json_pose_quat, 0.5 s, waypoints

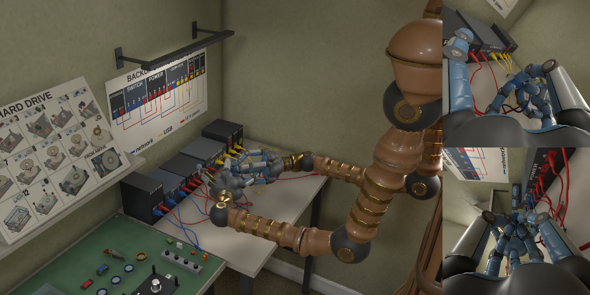R 663 -7 134, 75 66 -3, -46 49 -74, 14, tips 0 -18 179, 17 0 179, 0 16 179, -17 0 179. L 691 0 134, 43 -90 0, 0 0 100, 9, tips 0 13 160, 116 0 177, 0 -15 160, -115 0 177. Base. Camera -12 1209 1011, 45 -74 -49, -85 -52 0
{"right": {"position": [0.663, -0.007, 0.134], "rotation": [0.696, -0.505, 0.508, -0.040], "gripper": 0.014, "thumb": [0.000, -0.018, 0.179], "index": [0.017, 0.000, 0.179], "middle": [0.000, 0.016, 0.179], "ring": [-0.017, 0.000, 0.179]}, "left": {"position": [0.691, 0.000, 0.134], "rotation": [0.690, 0.689, 0.157, 0.154], "gripper": 0.009, "thumb": [0.000, 0.013, 0.160], "index": [0.116, 0.000, 0.177], "middle": [0.000, -0.015, 0.160], "ring": [-0.115, 0.000, 0.177]}, "base": [0.000, 0.000, 0.000]}

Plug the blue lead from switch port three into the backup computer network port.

{"right": {"gripper": 0.008, "thumb": [0.000, -0.014, 0.177], "index": [0.012, 0.000, 0.176], "middle": [0.000, 0.007, 0.176], "ring": [-0.005, 0.000, 0.176]}, "left": {"position": [0.691, -0.001, 0.134], "gripper": 0.000, "thumb": [0.000, 0.003, 0.151], "index": [0.115, 0.000, 0.177], "middle": [0.000, 0.003, 0.146], "ring": [-0.116, 0.000, 0.177]}}
